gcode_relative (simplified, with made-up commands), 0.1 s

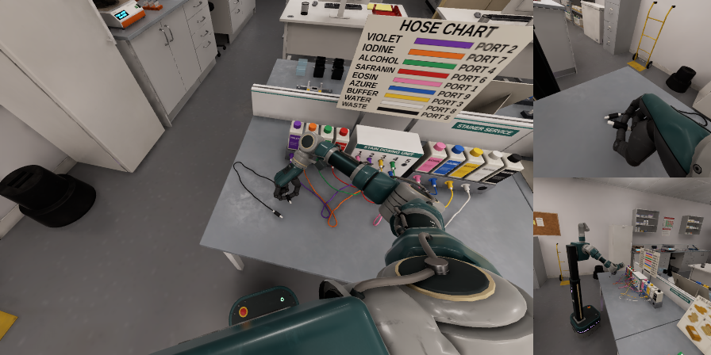R 421 -182 877, -42 -1 -91, 0 100 -1, 2, tips 18 34 106, 18 57 107, 6 45 63, -10 43 56, -22 42 51. Base. Head -15 56. Camera 122 -23 1515, 54 -14 -83, -26 -97 0

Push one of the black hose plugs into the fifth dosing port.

G91 G1 X0.9 Y-0.5 Z2.1 A-0.1 B-0.2 C-6.3 S0.0
